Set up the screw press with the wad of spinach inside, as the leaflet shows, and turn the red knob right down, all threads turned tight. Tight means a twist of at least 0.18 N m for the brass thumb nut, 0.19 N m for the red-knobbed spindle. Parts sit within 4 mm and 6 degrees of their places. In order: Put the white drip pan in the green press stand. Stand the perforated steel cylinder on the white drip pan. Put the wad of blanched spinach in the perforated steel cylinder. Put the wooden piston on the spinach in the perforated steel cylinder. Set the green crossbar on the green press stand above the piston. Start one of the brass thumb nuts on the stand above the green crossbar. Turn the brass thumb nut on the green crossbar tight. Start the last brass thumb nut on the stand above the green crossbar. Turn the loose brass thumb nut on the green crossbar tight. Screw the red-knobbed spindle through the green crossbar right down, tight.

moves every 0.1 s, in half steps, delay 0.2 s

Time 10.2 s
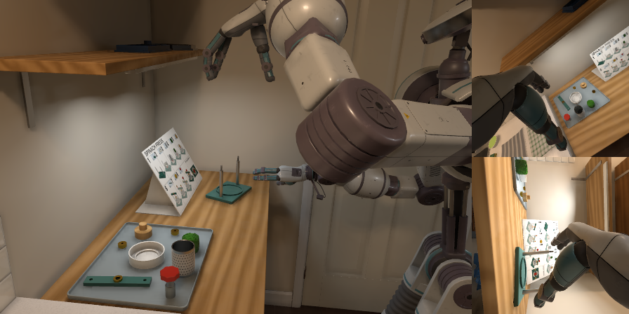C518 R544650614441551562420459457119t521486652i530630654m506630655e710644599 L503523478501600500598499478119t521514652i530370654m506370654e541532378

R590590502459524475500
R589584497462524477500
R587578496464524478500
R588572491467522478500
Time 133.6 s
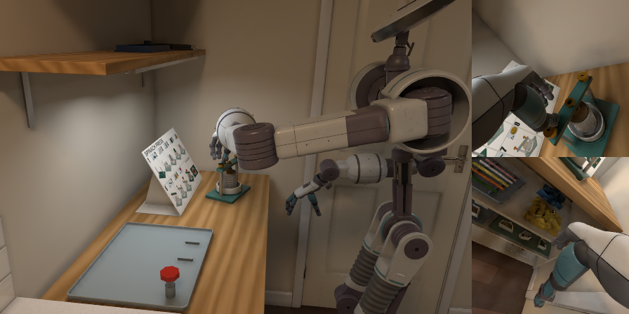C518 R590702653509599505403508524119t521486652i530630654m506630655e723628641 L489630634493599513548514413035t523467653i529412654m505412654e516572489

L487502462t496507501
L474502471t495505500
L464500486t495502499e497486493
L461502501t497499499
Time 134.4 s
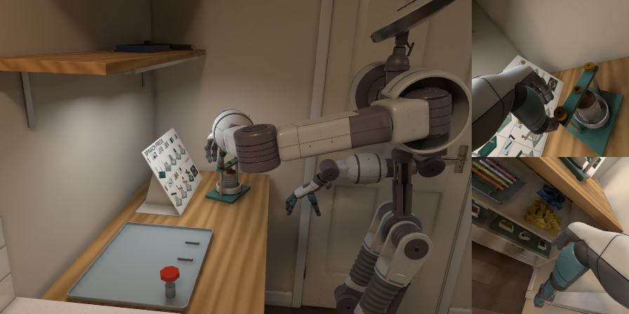C518 R590702653509599505403508524119t521486652i530630654m506630655e723628641 L481631628494599512548514413046t517478653i529412654m505412654e516570486

L512500539t504496500
L527500532t506495500
L539502517t507498500e501502510
L543502497
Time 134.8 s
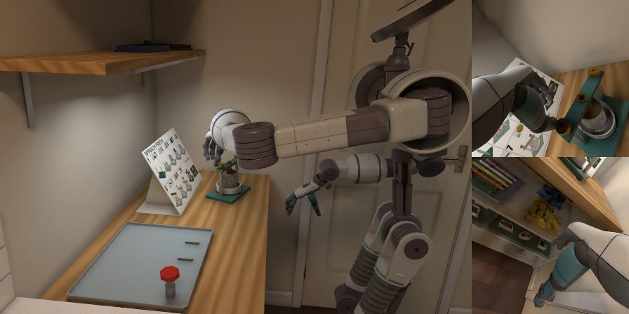C518 R590702653510599505403508524119t521486652i530630654m506630655e723628641 L481631635494599512548514413039t517471653i529412654m505412654e515571492

L535500480t504503501
L524502471t500503500
L513502466t499505501
L501502462t497506501
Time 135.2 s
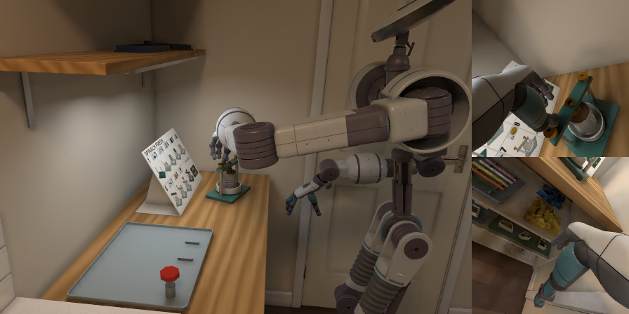C518 R590702653509599505403508524119t521486652i530630654m506630655e723628641 L489631634493599512548514413036t524468653i529412654m505412654e516572489

L487500462t496507501
L474500471t495505500
L462500484t494502500
L460500502e496486509
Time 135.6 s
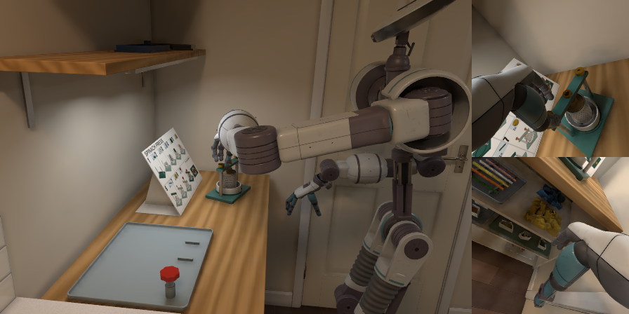C518 R590702653509599505403508524119t521486652i530630654m506630655e723628641 L489631627493599513548514413042t525475654i529412654m505412654e517572482

L467500517t497498499
L477500528t499497499
L485502533t501496499
L497500537t503496500
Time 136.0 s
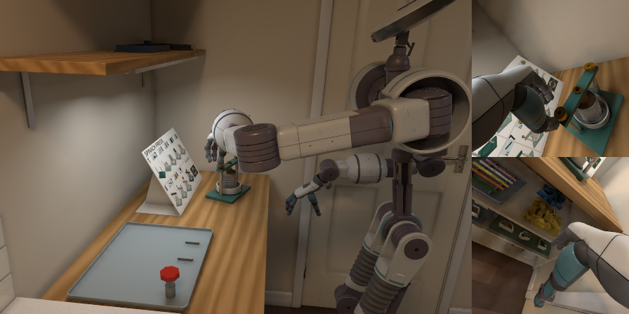C518 R590702653509599505403508524119t521486652i530630654m506630655e723628641 L481631627494599512548514413045t518477653i529412654m505412654e516570486

L512500537t504496500
L528500531t505496500
L539502517t507499501
L542500499e500502493
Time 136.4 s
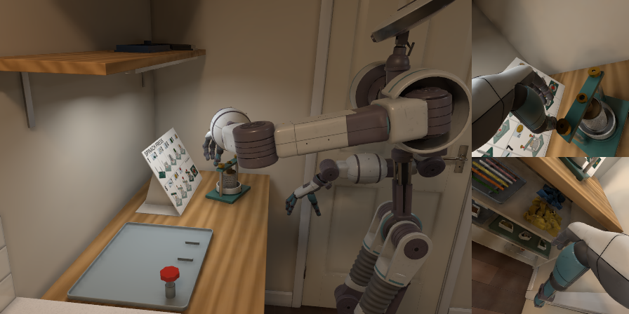C518 R590702653510599505403508524119t521486652i530630654m506630655e723628641 L481631635494599512548514413038t517470652i529412654m505412654e516571492

L534500482t504503501
L524500471t502505501
L514502464
L500500464t498504500
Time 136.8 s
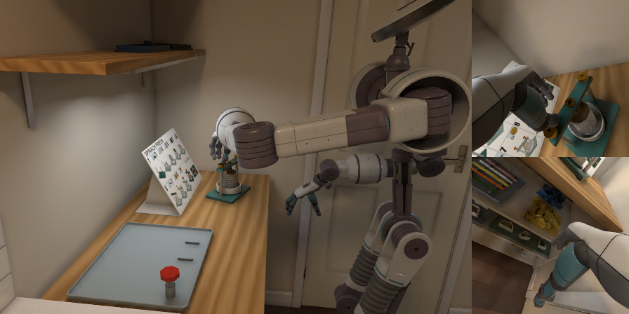C518 R590702653509599505403508524119t521486652i530630654m506630655e723628641 L489631634493599512548514413037t525469653i529412654m505412654e516572489

L487500465t497503500
L483500474t495502500
L489500488t495500500
hold
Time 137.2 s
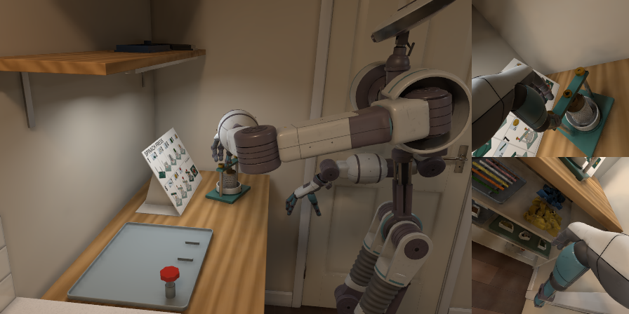C518 R590702653509599505403508524119t521486652i530630654m506630655e723628641 L489631627493599512548514414042t524474654i529412654m505412654e517572482

Lt497498499
hold
Lt499497499
L496500499t500496499
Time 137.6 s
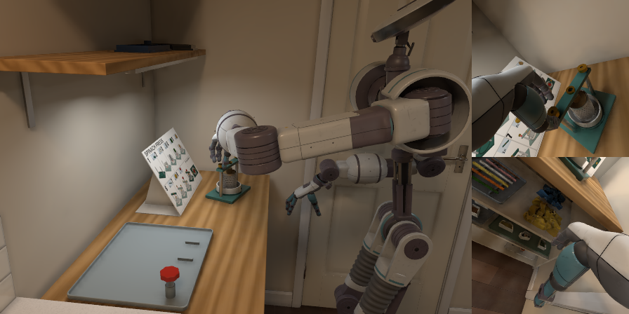C518 R590702653509599505403508524119t521486652i530630654m506630655e723628641 L488631626493599512548514413043t520475653i529412654m505412654e517571482

L483500501t500496500
L470500502t500496500
L466500511t501495500e496488517
L469500520
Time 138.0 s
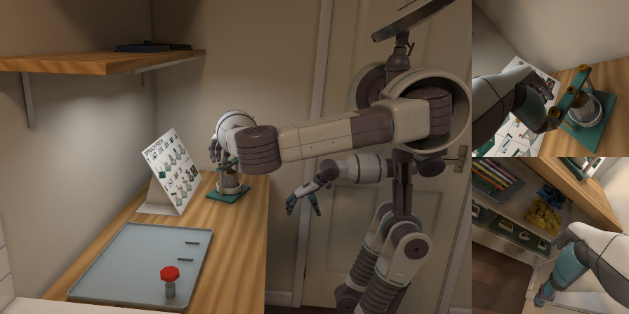C518 R590702653509599505403508524119t521486652i530630654m506630655e723628641 L486631626493599512548514413043t520475653i529412654m505412654e517571482

L479500532t502493499
L491504539t503493499
L507502541
L522500539t504496500
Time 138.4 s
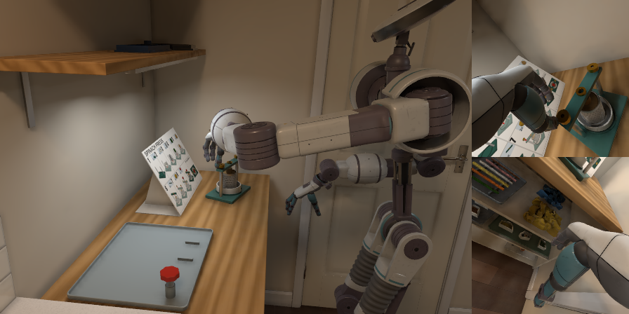C518 R590702653510599505403508524119t521486652i530630654m506630655e723628641 L480631630494599512548514413041t519473653i529412654m505412654e516570488

L533500522t502499500
L539500507t501502501
L535500487t499504500e501500484
L528500476t499505500
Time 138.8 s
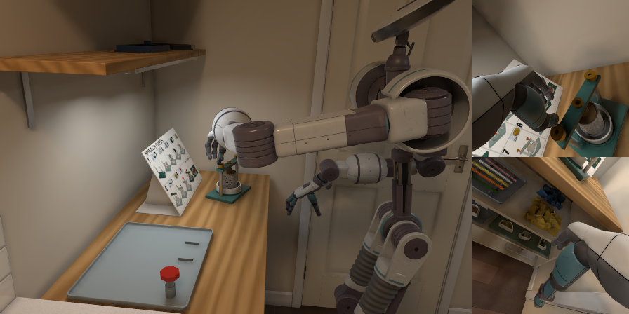C518 R590702653509599505403508524119t521486652i530630654m506630655e723628641 L485631636494599512548514413036t522468653i529412654m505412654e516571492

L517500468
L507502464t498507501
L492502461t496507501
L480502465t495507501
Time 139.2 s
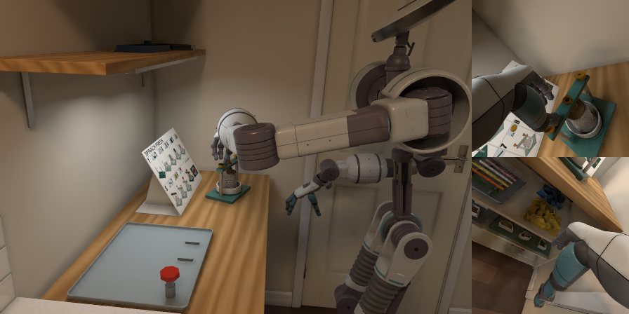C518 R590702653509599505403508524119t521486652i530630654m506630655e723628641 L490631632493599513548514413036t524468652i529412654m505412654e516571486

L468502476
L460502492t495501500
L463500509t498499500
L471500522t499497500e492488526
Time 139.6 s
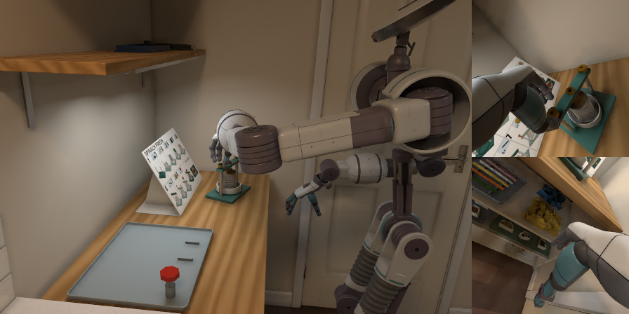C518 R590702653509599505403508524119t521486652i530630654m506630655e723628641 L486631626493599513548514414045t520477653i529412654m505412654e517571482

L482500531t501496500e494490534
L490500537t503495500
L504500537t504495500
L520502535t505496500
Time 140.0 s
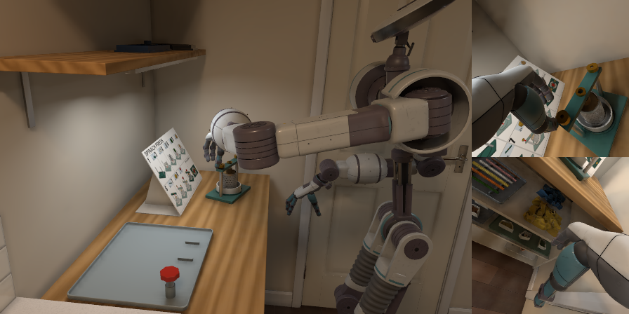C518 R590702653509599505403508524119t521486652i530630654m506630655e723628641 L480631630494599512548514413043t517475653i529412654m505412654e516569489

L535504523t505498500
L542502509t505500500
L539502488t504501500
L529500474t502503500
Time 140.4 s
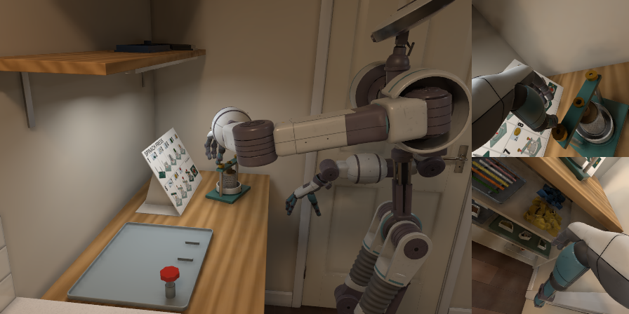C518 R590702653510599505403508524119t521486652i530630654m506630655e723628641 L484631636494599512548514413037t521469653i529412654m505412654e516571492

L517500468t500503500
L506500466t498504500e501492467
L493500464t496504500
L483500467t495504500
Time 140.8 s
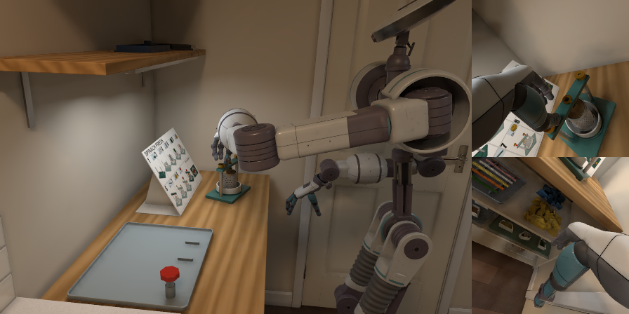C518 R590702653509599505403508524119t521486652i530630654m506630655e723628641 L490631631493599513548514413038t525470653i529412654m505412654e516571486

L484502477
Lt494500500
hold
Lt500498500
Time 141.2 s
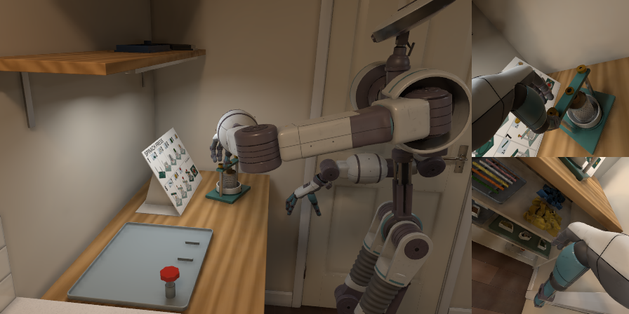C518 R590702653509599505403508524119t521486652i530630654m506630655e723628641 L488631626493599513548514413043t521475653i529412654m505412654e517571482

Lt502498500
Lt502497500
L493500500t502497500
L476500501t502497500
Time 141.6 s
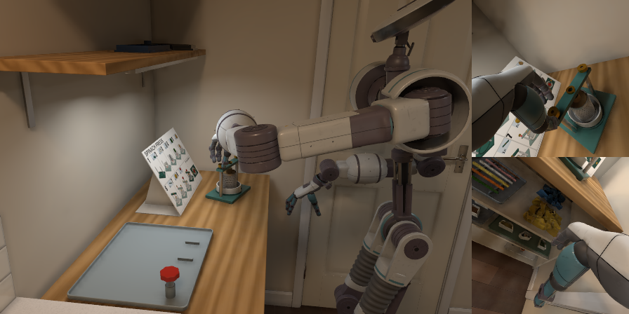C518 R590702653509599505403508524119t521486652i530630654m506630655e723628641 L488631626493599512548514413042t520474653i529412654m505412654e516570482

L467500507
L466500515t500495500
L474500528t500493499
L483500537t501491499
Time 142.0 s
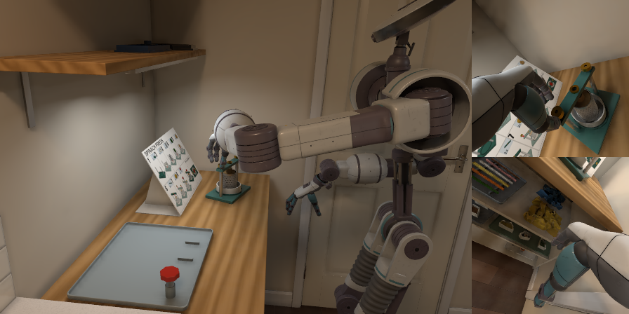C518 R590702653509599505403508524119t521486652i530630654m506630655e723628641 L483631626494599512548514413045t522477654i529412654m505412654e516570484

L497500541
L514500541t504493499e497498537
L529500532t504497500
L538498516t503500500
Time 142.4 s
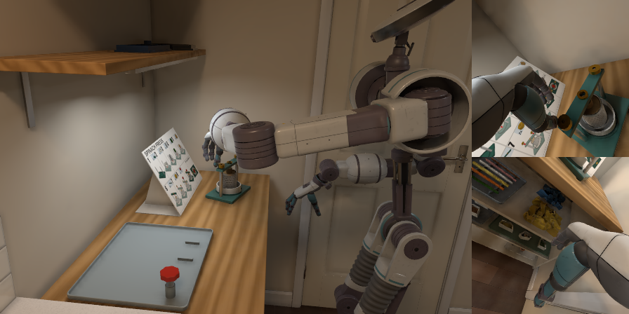C518 R590702653510599505403508524119t521486652i530630654m506630655e723628641 L480631633494599512548514413037t520469653i529412654m505412654e515570491

L538502497t500504501
L529500481
L522500471t498504500
L513500466t498505500
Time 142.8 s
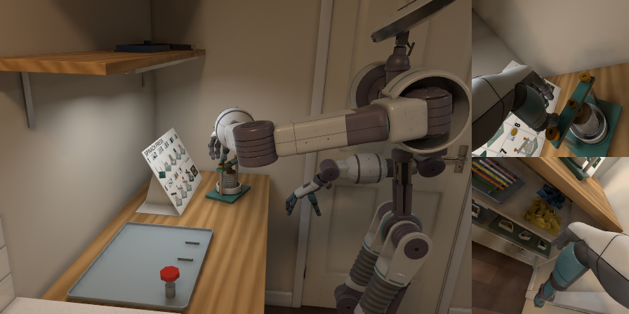C518 R590702653509599505403508524119t521486652i530630654m506630655e723628641 L488631635493599512548514413037t523469653i529412654m505412654e516571490

L501502462t497507500
L487500462t496507501e501488469
L481500471t495505501
L486500486t495503500
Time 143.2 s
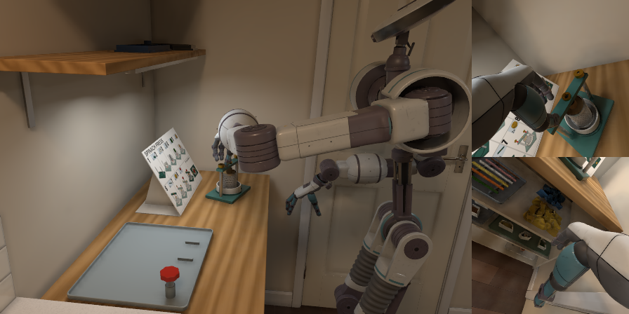C518 R590702653509599505403508524119t521486652i530630654m506630655e723628641 L490631629493599513548514413039t524471653i529412654m505412654e516571484

Lt497499500
Lt501498500
Lt502497500
hold
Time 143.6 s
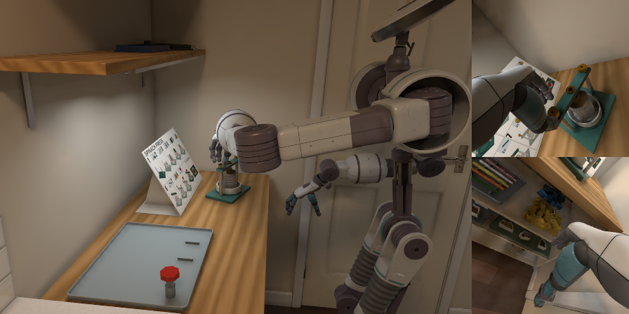C518 R590702653509599505403508524119t521486652i530630654m506630655e723628641 L488631626494599513548514413043t519475653i529412654m505412654e516570482

L496500499t502497499
L483500501t502497499
L470500502
L464500510t499495500
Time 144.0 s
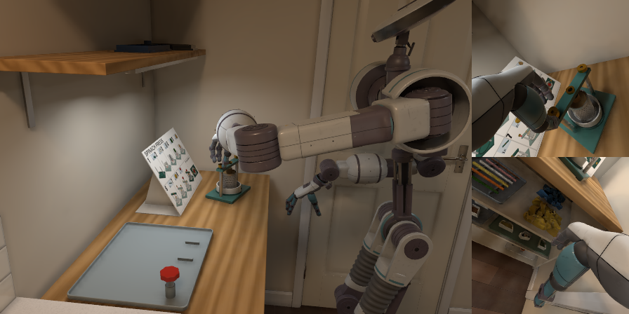C518 R590702653509599505403508524119t521486652i530630654m506630655e723628641 L487631626493599512548514413042t522474653i529412654m505412654e516570482

L467500521t499492500
L478500533
L491500539t502491499
L507500541
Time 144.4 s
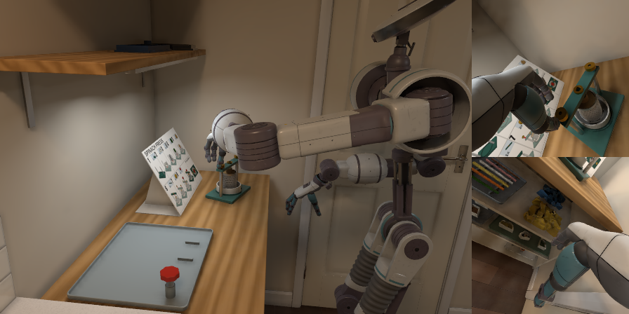C518 R590702653509599505403508524119t521486652i530630654m506630655e723628641 L481631628494599512548514413043t519475654i529412654m505412654e516569487

L520500538
L532500521t502501500e498500518
L539500507t500503500
L535500487t500504500
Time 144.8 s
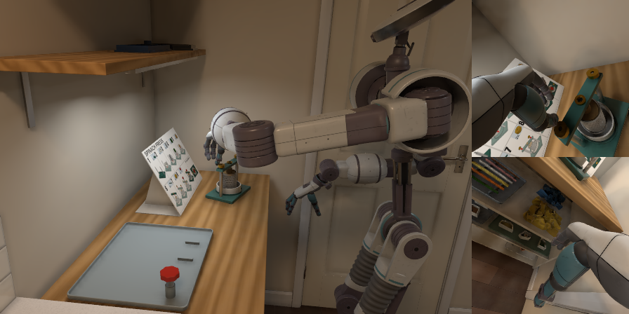C518 R590702653509599505403508524119t521486652i530630654m506630655e723628641 L482631636494599512548514413036t522468653i529412654m505412654e515570493

L528500476
L517500468t499504501
L507500464t497506501
L492502461t496508501
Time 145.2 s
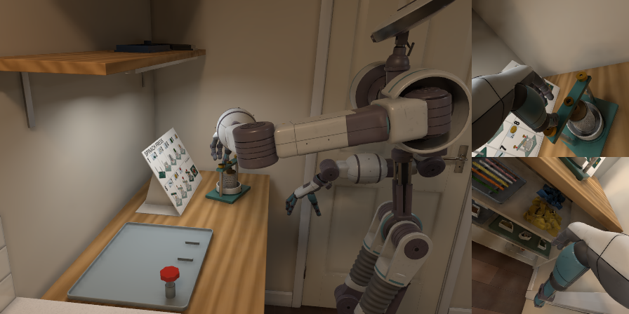C518 R590702653509599505403508524119t521486652i530630654m506630655e723628641 L489631633493599513548514413036t524468652i529412654m505412654e516571488

L478502464t495508501
L465502477t494506501
L461500493t495501500e497484501
L464500510
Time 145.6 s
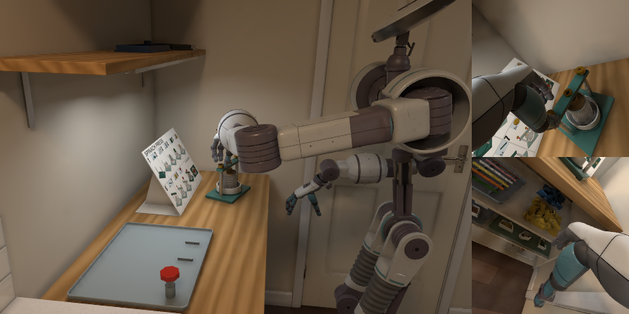C518 R590702653509599505403508524119t521486652i530630654m506630655e723628641 L488631626493599513548514414044t522476654i529412654m505412654e517571482

L471498522t499497500
L482502531t501496500
L488498535t503494500
L504500537t505494499
